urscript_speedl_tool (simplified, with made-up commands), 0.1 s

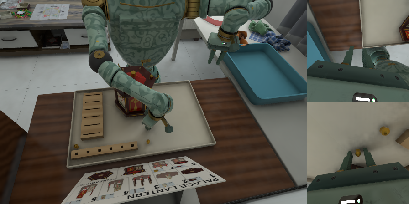R 37 698 380, -12 99 11, -64 1 -77, 34. L 308 473 590, 1 100 0, -99 1 16, 27. Base. Camera 721, 6 80 59, 100 -7 0

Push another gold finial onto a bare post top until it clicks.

right: speedl(in_tool([0.000, 0.000, 0.000, 0.00, 0.00, 0.00]), a=5)
right: rq_move(254)
left: speedl(in_tool([0.000, 0.000, 0.000, 0.00, 0.00, 0.00]), a=5)
left: rq_move(193)
set_base([0.000, 0.000, 0.00])
